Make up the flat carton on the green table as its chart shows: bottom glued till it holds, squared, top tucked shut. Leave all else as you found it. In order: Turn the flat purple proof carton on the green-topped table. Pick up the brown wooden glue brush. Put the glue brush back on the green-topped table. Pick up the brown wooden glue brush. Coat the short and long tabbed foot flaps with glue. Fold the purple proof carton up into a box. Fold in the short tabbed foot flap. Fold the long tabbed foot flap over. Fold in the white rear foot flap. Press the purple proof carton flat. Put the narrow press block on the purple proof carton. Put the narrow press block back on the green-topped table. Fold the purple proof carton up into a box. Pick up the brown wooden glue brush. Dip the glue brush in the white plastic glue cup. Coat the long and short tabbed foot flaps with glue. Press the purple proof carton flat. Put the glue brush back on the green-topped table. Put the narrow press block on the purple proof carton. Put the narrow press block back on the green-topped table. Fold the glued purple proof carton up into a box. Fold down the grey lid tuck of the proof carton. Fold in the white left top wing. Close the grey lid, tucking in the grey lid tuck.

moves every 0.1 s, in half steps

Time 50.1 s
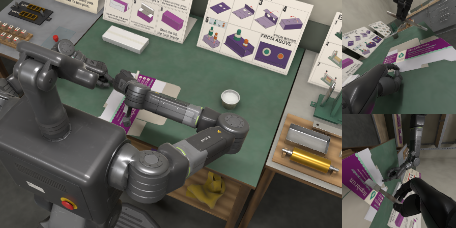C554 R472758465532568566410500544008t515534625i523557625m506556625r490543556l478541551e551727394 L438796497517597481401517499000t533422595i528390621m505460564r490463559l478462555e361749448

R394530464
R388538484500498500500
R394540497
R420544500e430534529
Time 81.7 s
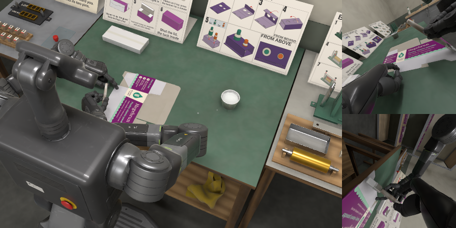C554 R445772462540535585409500543007t514535625i524556625m506556625r490543556l478541551e525747401 L438796497517597481401517499000t533422595i529390621m505460564r490463559l478462555e361749448

hold
R502490499504500498500
R499484498507500497500 Li499508504
R494482487518500491500
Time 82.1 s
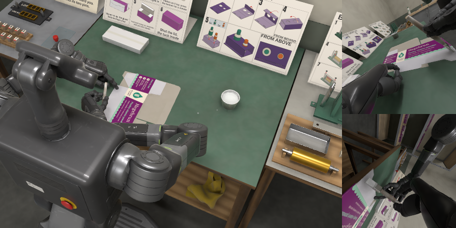C554 R445770462541531586410501543007t514535625i524556625m506556625r490543556l478541551e525747401 L438796497517597481401517498000t533422595i529390622m505460564r490463559l478462555e361749448

R489486477531500485500
R485490469539500484500 Li498510503
R486494471539500484500e476518496 Li498511503
R491500480525500488500
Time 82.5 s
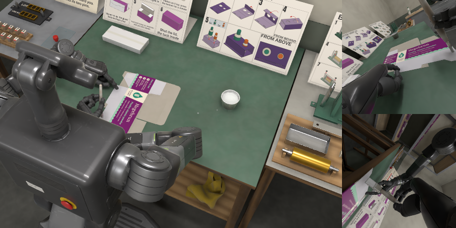C554 R443767457542506590409500543007t514535625i524556625m506556625r490543556l478541551e522750400 L438796497517597481401517498000t533422595i529391622m505460564r490463559l478462555e361749448

R498508490 Li498509502
R502506499502500499500 Li498508502
Rt503513496 Li498506502
Li498506502
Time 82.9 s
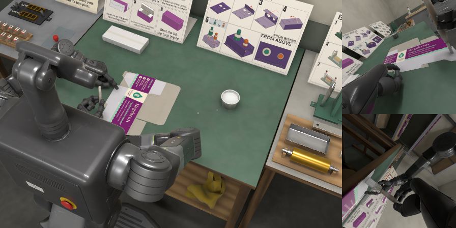C554 R443768457543504590410500543007t515535625i524556625m506556625r490543556l478541551e521751400 L438796497517597481401517498000t533422595i529391622m505460564r490463559l478462555e361749448

hold
hold
R502500499 Li498506502
R502502499
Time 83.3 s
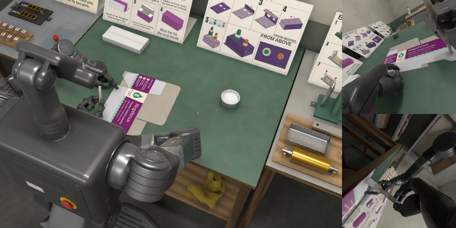C554 R443768457543504590410500543007t515535625i524556625m506556625r490543556l478541551e521751400 L438796497517597481401517499000t533422595i529390622m505460564r490463559l478462555e361749448

hold
R500504500
Li499507501
hold
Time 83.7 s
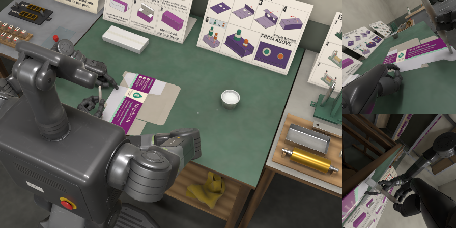C554 R442769457543503590410500543007t514535625i524556625m506556625r490543556l478541551e521751400 L438796497517597481401517499000t533422595i529390621m505460564r490463559l478462555e361749448

hold
hold
Li499506502
hold
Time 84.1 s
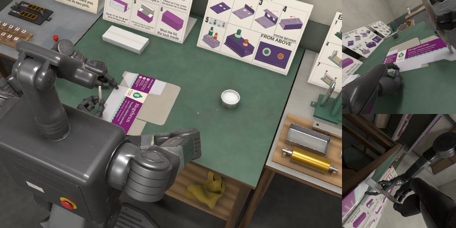C554 R442769457543503590410500543007t514535625i524556625m506556625r490543556l478541551e521751400 L438796497516597481401516499000t533422595i529390620m505460564r490463559l478462555e361749448

Rt504513496
Li498506503
hold
Li498507503
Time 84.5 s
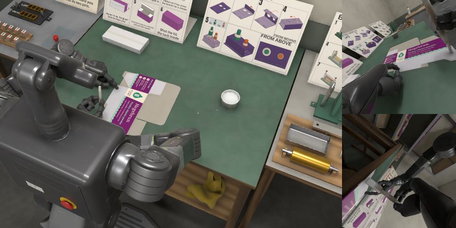C554 R442769457543503590410500543007t514535625i524556625m506556625r490543556l478541551e521751400 L438796497516597481401516499000t533422595i529390621m505460564r490463559l478462555e361749448

Li498508503
hold
hold
hold
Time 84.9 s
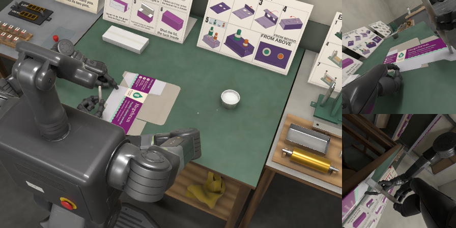C554 R442769457543503590410500543007t514535625i524556625m506556625r490543556l478541551e521751400 L438796497517597481401517499000t533422595i529390621m505460564r490463559l478462555e361749448

hold
Rt505514496
hold
hold
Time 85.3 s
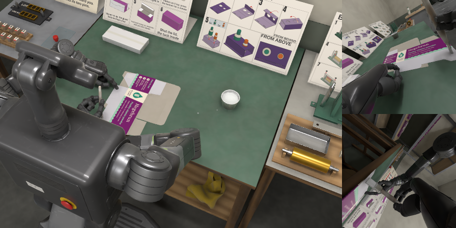C554 R442769457543503590410500543007t514535625i524556625m506556625r490543556l478541551e521751400 L438796497517597481401517499000t533422595i529390621m505460564r490463559l478462555e361749448

hold
Li499507502
hold
hold
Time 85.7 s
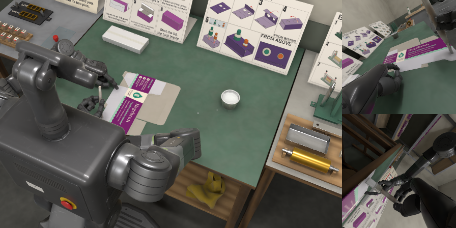C554 R442769457543503590410500543007t514535625i524556625m506556625r490543556l478541551e521751400 L438796497517597481401517499000t533422595i529390621m505460564r490463559l478462555e361749448

hold
hold
R501494497
R503488496498500501500
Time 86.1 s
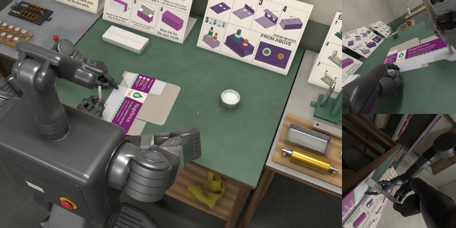C554 R442768457542504590409500543007t515535625i524557625m506556625r490543556l478541551e521751400 L438796497517597481401517498000t533422595i529390621m505460564r490463559l478462555e361749448

R505486502491500504500
R510488511482500509500
R515496517473500513500
R519502522467500515500e523480507
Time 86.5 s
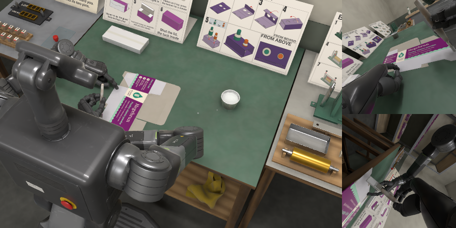C554 R444768459542518589410500543007t516535625i524557626m506556625r490543556l478541551e523750400 L438796497517597481401517498000t533422595i529390621m505460564r490463559l478462555e361749448

R519508522464500517500e523478507 Li498507503
R517508523464500517500e523476507
R517512521464500517500e522480505
R517512521466500516500e520480506
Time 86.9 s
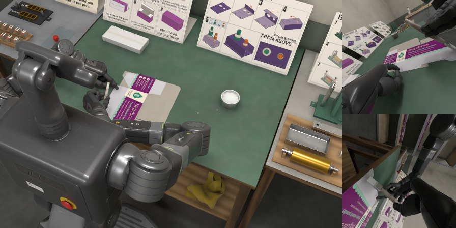C554 R447771463539542582409500542007t516535625i524557626m506556625r490543556l478541551e527746401 L438796497517597481401517499000t533422595i529390622m505460564r490463559l478462555e361749448

R512512512477500511500t502513495m500498499e514488502 Li498506502
R507508506
R502508499
R502510499
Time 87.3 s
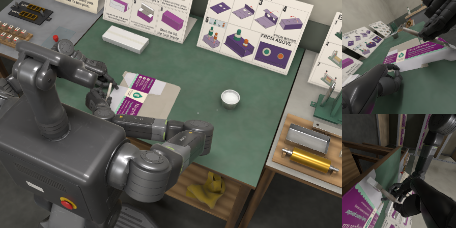C554 R448773464537550578409501543007t515535624i524557626m506556625r490543556l478541551e529744402 L438796497517597481401517499000t533422595i529390622m505460564r490463559l478462555e361749448

R501512497
R502510499
R501506502
R504502505
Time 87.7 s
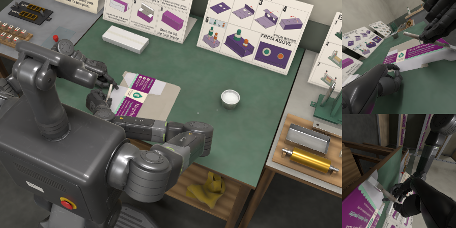C554 R448775464537550578409500542006t515535624i524557626m506556625r490543556l478541551e529745401 L438796497517597481401517499000t533422595i529390622m505460564r490463559l478462555e361749448

R505500506t503511497
R506500508t502509498i498493497m500499500 Li499506501
R504500509
R503498507
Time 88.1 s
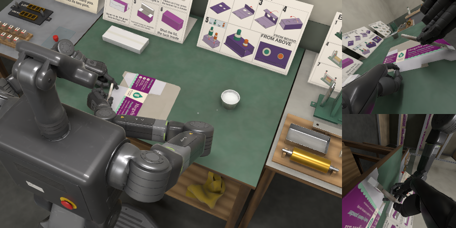C554 R449775466537550578410501543007t515535625i523557625m506556625r490543556l478541551e529745401 L438796497516597481401517499000t533422595i529390621m505460564r490463559l478462555e361749448

R503498507 Li499507502
R503498507 Li498508503
R506498508
R506498508
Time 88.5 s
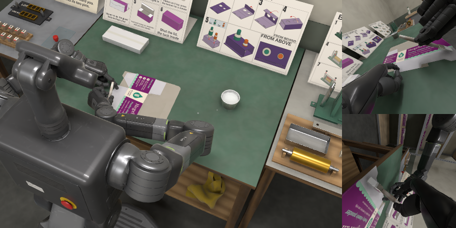C554 R450775468537550578409501542007t515535625i523557625m506557625r490543556l478541551e529744401 L438796497517597481401517499000t533422595i529390621m505460564r490463559l478462555e361749448

R506498508
R503498507 Li498507503
R503486505
R500478500
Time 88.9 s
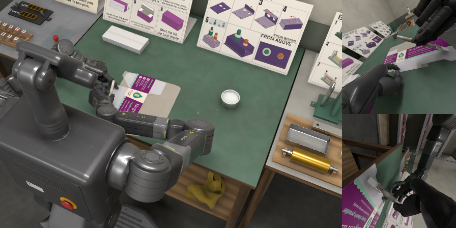C554 R450774469537550578409501542007t515535625i523557625m506557625r490543556l478541551e530744402 L438796497517597481401517499000t533422595i529390622m505460564r490463559l478462555e361749448

R492478493
R482492484
R474498479e479506508
R474502479
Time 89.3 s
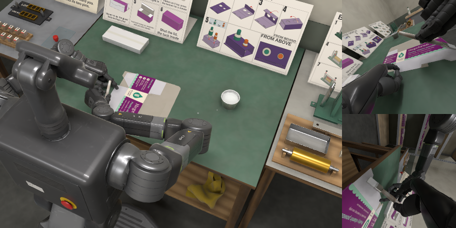C554 R446772466537550578409501542007t515535625i523557625m506557625r490543556l478541551e528744403 L438796497517597481401517499000t533422595i529390622m505460564r490463559l478462555e361749448

R484504485
R492508493 Li499507502
R501510497
R503512501
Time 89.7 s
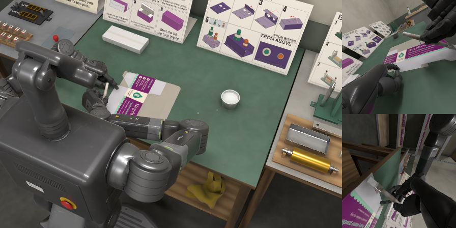C554 R445774465537550578409500542007t515535625i523557625m506557625r490543556l478541551e526745403 L438796497517597481401517499000t533422595i529390621m505460564r490463559l478462555e361749448

R504508503
R504504505
R505500506
R506498508
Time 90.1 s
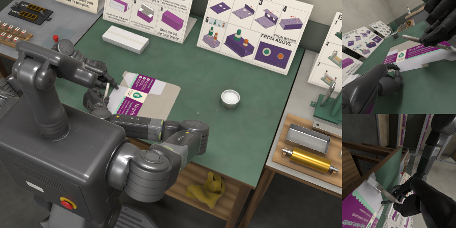C554 R445775466537550578409501542007t515535625i523557625m506557625r490543556l478541551e526745402 L438796497517597481401517498000t533422595i529390621m505460564r490463559l478462555e361749448

R504498509i499494498m500498499
R503498507
R503500507 Li498506502
R503498507
